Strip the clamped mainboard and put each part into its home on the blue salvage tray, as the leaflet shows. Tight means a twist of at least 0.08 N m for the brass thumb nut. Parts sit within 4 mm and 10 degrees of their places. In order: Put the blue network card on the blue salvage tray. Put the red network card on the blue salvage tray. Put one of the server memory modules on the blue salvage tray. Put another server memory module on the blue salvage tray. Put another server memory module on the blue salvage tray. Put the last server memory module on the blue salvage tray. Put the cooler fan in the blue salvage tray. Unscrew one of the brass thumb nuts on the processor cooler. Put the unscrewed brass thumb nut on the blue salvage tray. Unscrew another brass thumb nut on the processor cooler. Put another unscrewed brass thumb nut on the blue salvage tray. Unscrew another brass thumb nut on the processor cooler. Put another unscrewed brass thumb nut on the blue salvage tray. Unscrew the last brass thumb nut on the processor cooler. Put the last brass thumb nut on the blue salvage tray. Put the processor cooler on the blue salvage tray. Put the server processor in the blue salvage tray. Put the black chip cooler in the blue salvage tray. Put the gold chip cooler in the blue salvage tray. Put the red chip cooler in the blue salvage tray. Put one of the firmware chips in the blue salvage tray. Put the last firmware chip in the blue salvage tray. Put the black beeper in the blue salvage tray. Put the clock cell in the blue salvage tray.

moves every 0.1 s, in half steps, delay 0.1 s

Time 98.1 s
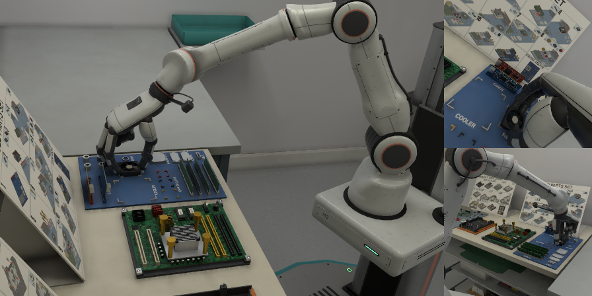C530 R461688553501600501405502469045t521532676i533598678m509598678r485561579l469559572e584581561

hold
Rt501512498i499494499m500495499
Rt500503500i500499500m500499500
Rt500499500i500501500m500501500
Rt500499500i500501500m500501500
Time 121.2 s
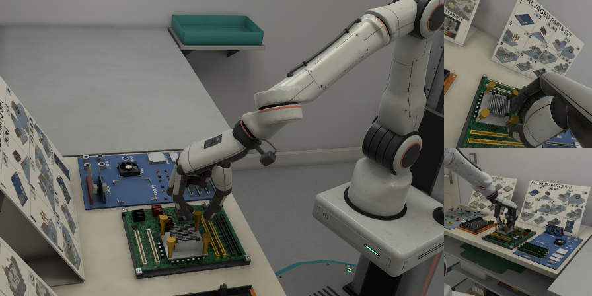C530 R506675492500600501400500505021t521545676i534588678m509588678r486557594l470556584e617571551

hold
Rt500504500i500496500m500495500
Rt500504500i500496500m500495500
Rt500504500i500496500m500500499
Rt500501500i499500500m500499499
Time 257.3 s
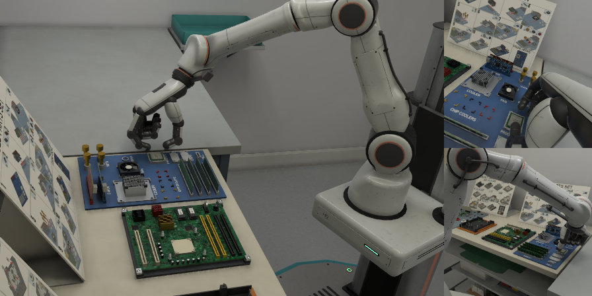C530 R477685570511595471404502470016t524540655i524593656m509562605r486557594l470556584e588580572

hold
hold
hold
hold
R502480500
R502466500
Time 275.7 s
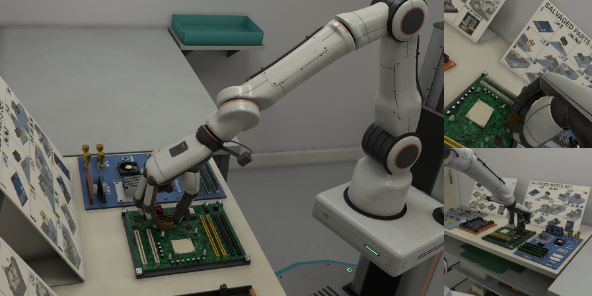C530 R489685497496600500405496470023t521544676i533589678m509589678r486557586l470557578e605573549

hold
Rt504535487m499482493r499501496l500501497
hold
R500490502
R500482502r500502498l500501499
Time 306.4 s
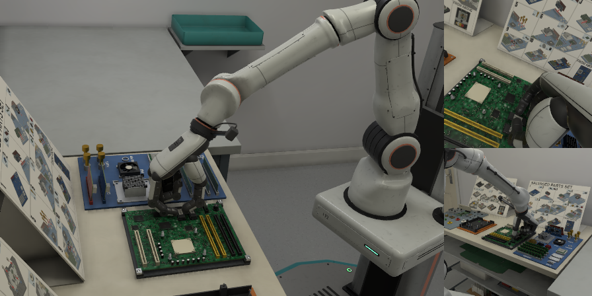C530 R497691508520596483405515473000t524550655i526580657m509561599r486557588l470556579e602574553

Rm500500496r500501496l500501497
Rm500500496r500501496l500501497
hold
R502496502m500501496r499501497l500501497
R502492502
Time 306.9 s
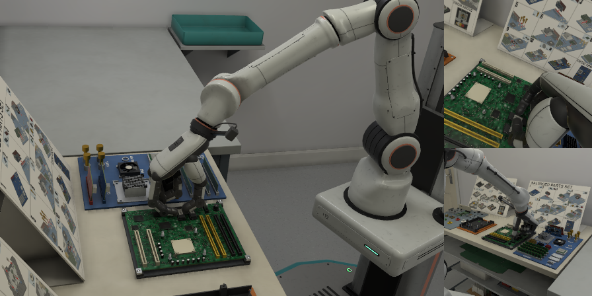C530 R497691508520596483405515473000t524550655i526580657m509561593r486558583l470558575e602574553

R502482502m500501497r499502498l500501498
R502468502m500502498r500502498l500501499
R500466502
R500484500
hold
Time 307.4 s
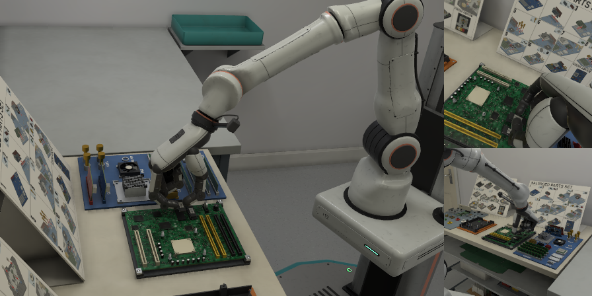C530 R497685508520597483405515473000t524551655i526580657m509564589r486560580l469559572e604573553

hold
hold
R498482529498498502500t502514493i502487493r499501499
R495470562499498504500t502512494i502489494
R490474596497498505500t502511494
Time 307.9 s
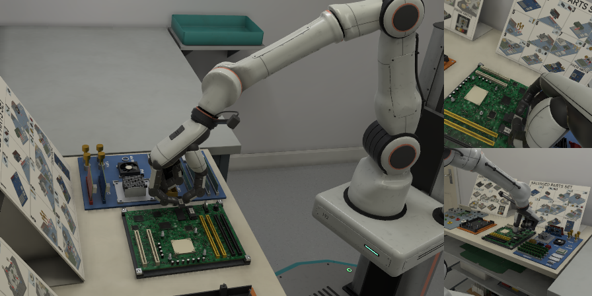C530 R496683512519597483405514473000t524551655i526580657m509564589r486560580l469559572e605573554

R487492615497498505500t502510495i502490495
R486500626495496505500i502491495
R486500628495496507500
R484500626497496507500t501509495
R485500624499496506500t501509496i501492496
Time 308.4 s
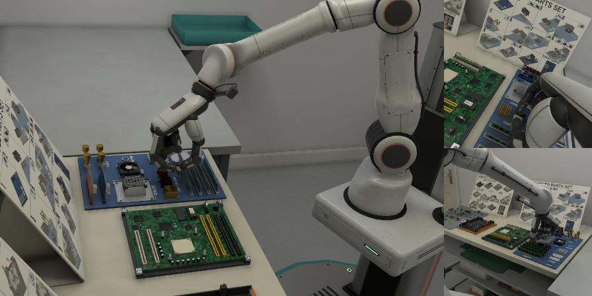C530 R492681543513597478405506469000t525550655i526580657m509564589r485561579l469559572e606572560

R485502624497496505500
R488506619497496505500
R492528588499498504500
R494548550
R498538521
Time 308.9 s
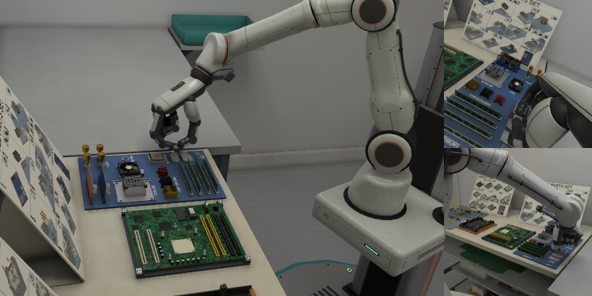C530 R489685572509597476406501466001t525550655i526580657m509564589r485561579l469559572e598575569

hold
hold
R502498498
hold
R504506497503498504500
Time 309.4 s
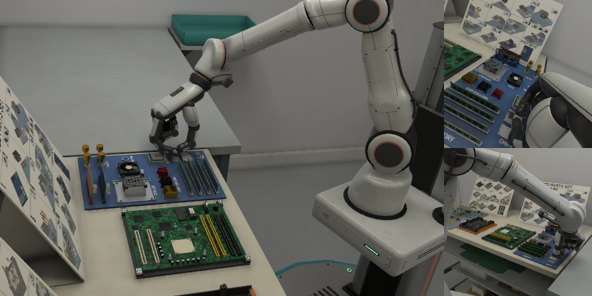C530 R489689573509597476406501467001t525550655i526580657m509564589r485561579l469559572e595577571

R505512495507498505500
R505512495
R502508498502500502500
R500504500
hold
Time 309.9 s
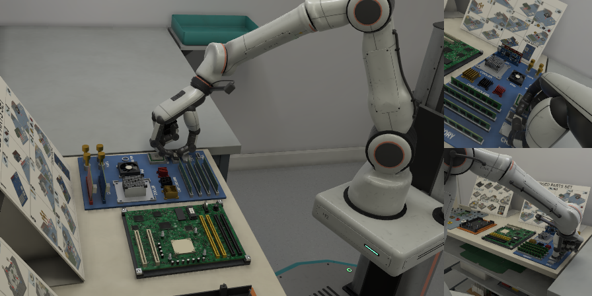C530 R489691573507598480406500466001t525550655i526580657m509564589r485561579l469559572e596576570

hold
Rt500507497i501494497
Rt500502499i500498499
Rt500499500i500501500
Rt500498500i500502500
Rt500497500i500503500
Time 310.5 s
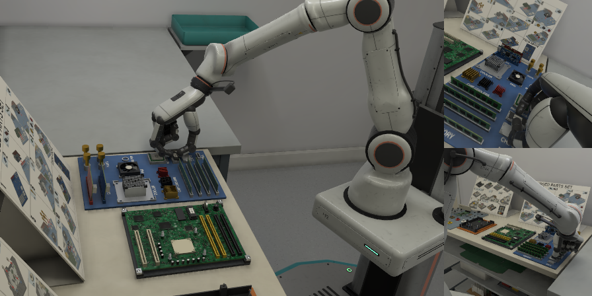C530 R489692573507598480406500466001t524550655i526581657m509564589r485561579l469559572e596576570

Rt500497500i499505500m500499503r500499502l500499502
Rt500499500i499503500m500499508r501496504l500500504
Rm500499508r500497508l500498505
Rt500501499m500500509r500499506l501497508
Rm500502505r500500504
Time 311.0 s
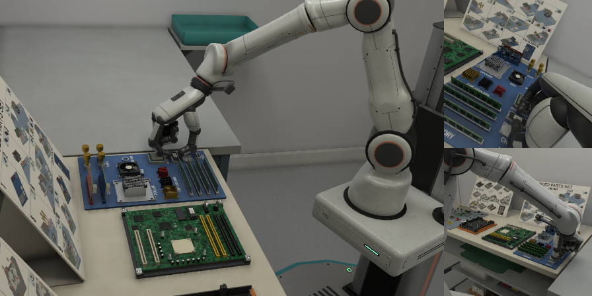C530 R489692573507598480406500466005t524547655i525585657m509563597r486557585l468558577e596576570

Rm500500503r500500503l501500504
Rm499500503r500500503l501500502
Rr500500503l501500502
R502496500m500500503r500500503
R502476500m500500502r500500503l501499502
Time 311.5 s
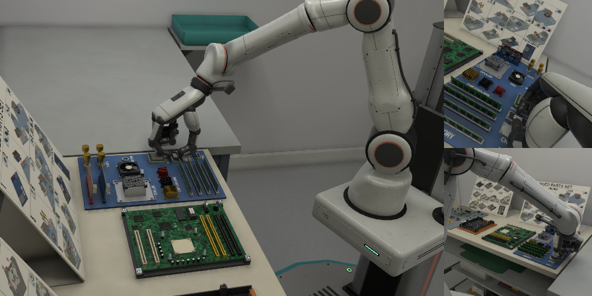C530 R489692573507598480406500466005t524548654i525586657m509563602r486557591l470556583e596576570

R502458500m500499502
R502466500m500499502
R502486500r500500501
hold
hold
R505474476i500499499
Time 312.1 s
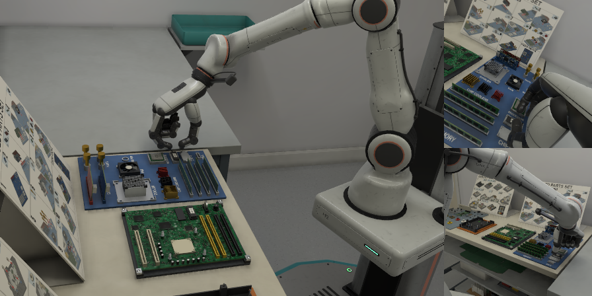C530 R489685573507598480406500466004t524548654i525586657m509561605r486557594l470555585e599575569

R512450450502502498500t500501500
R521458414503502495500
R527484386503502493500
R530498371502504491500
R530498371500504492500
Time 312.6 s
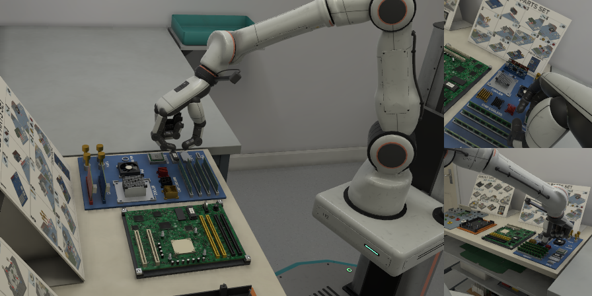C530 R493679556510598481406504467003t525549654i525585656m509561605r486557594l470555585e607572563

R530498371500504492500
R529498375501504494500
R531498373501504494500
R530504381500504492500
R521528408499504494500
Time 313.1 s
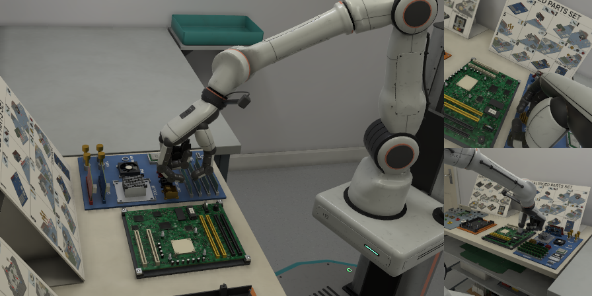C530 R501679522517597483405511471003t525549654i525585656m509561605r486557594l470555585e614571557

R512548442
R507538476498502498500
hold
hold
hold
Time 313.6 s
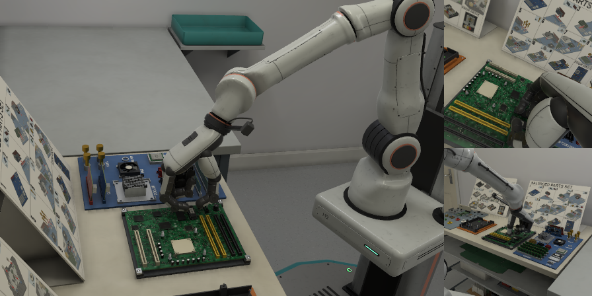C530 R504686508519597484405515473003t525549654i525585656m509561605r486557594l470555585e610572554

hold
hold
R500500502
hold
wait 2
R502510502
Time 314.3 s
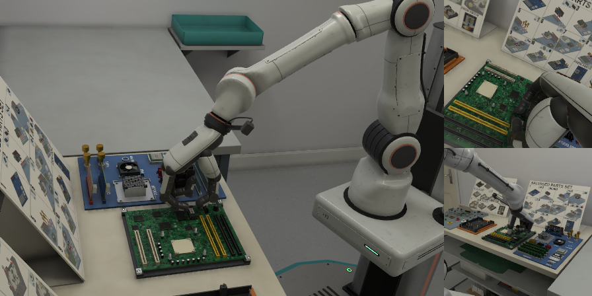C530 R504686508519597483405514474003t525549654i525585656m509561605r486557594l470555585e610572554

R503520504
R503522504
R500516502
R500508500
hold
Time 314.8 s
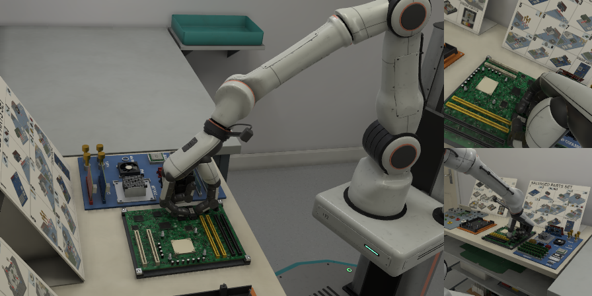C530 R504690508519597483405514474003t525549654i525584656m509561605r486557594l470555585e608572554

Ri500500501
hold
Rt500502500i500498501
Rt500504500i500496500
Rt500504500i500495500
Rt500499500i501495500
Rt500501499i500498499l500500499
Rt501507496i501493496m500500497r500500497l500501497
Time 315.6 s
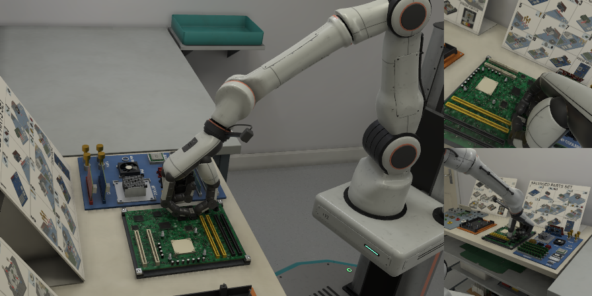C530 R504690508519597483405514474000t524550655i526581657m509561605r486557594l470555585e608572554

Rt502514494i502489494m500499495r500500496l501500496
Rt502515493i503487493r500500496l501501496
Rt502516493i503486493m500500495r500500496l501501496
Rm500500495r500500496l501501496
Ri502486492r500501496
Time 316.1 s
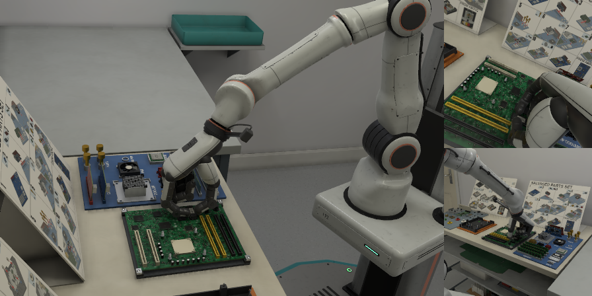C530 R504690508519597483405514474000t525551655i527581657m509561599r486557588l470557579e608572554

Rm500500496r500501496l500501497
Rm500500496r500501496l500501497
hold
R502500500m500501496r499501497l500501497
R502496500
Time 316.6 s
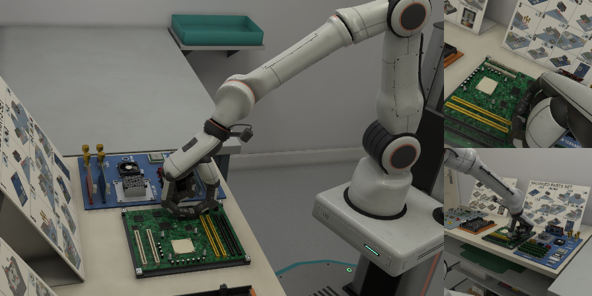C530 R504690508519597483405514474000t525551655i526581657m509561593r486558583l470558575e608572554

R502488500m500502498r499502498
R502476500m500502498r500502498l500501499
R502464500
R500476500
hold
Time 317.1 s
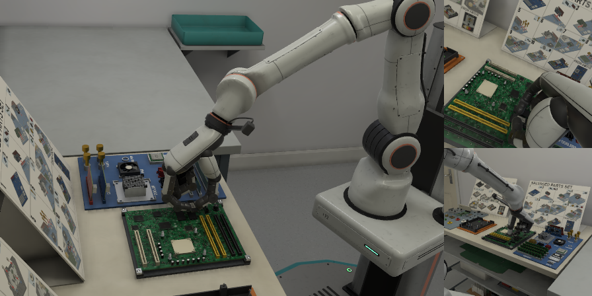C530 R504686508519597483405514474000t524552655i526581657m509564589r486560580l469559572e611572554

hold
hold
R498482529498498500500
R495470562498498502500t502512493i502488493r499501499
R492474596497498505500t502511494i502489494
